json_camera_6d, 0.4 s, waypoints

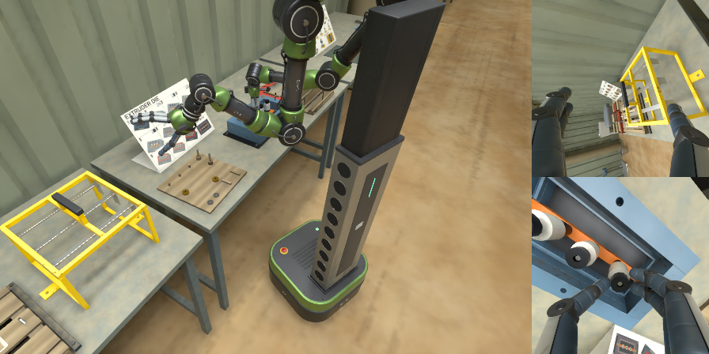R -59 -352 1655, 2 77 63, 16 62 -76, 26, tips 0 -22 146, 12 21 146, -12 21 146. L -374 -130 1014, -91 41 6, 32 63 71, 126, tips 0 75 145, 12 -74 147, -12 -74 147. Base. Camera 1846, 1 -73 -68
{"right": {"position": [-0.059, -0.352, 1.655], "rotation": [0.986, -0.116, 0.116, 0.163, 0.624, -0.764], "gripper": 0.026, "thumb": [0.000, -0.022, 0.146], "index": [0.012, 0.021, 0.146], "middle": [-0.012, 0.021, 0.146]}, "left": {"position": [-0.374, -0.130, 1.014], "rotation": [-0.253, -0.664, 0.704, 0.322, 0.628, 0.708], "gripper": 0.126, "thumb": [0.000, 0.075, 0.145], "index": [0.012, -0.074, 0.147], "middle": [-0.012, -0.074, 0.147]}, "base": [0.000, 0.000, 0.000]}

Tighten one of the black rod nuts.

{"right": {"position": [-0.061, -0.352, 1.656], "rotation": [0.586, -0.550, 0.595, 0.809, 0.363, -0.462], "gripper": 0.026, "thumb": [0.000, -0.021, 0.145], "index": [0.012, 0.020, 0.146], "middle": [-0.012, 0.020, 0.146]}, "left": {"position": [-0.374, -0.130, 1.014], "rotation": [-0.253, -0.663, 0.704, 0.321, 0.629, 0.708], "gripper": 0.126, "thumb": [0.000, 0.075, 0.145], "index": [0.012, -0.074, 0.147], "middle": [-0.012, -0.074, 0.147]}, "base": [0.000, 0.000, 0.000]}
